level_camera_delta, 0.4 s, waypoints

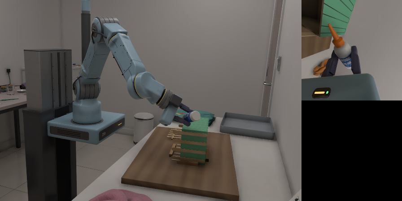R 147 243 911, 88 47 3, 39 -77 50, 32. Base. Camera 451, 1 22 98, 100 -4 0

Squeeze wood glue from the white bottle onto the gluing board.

R515488523450460507498 B500500500
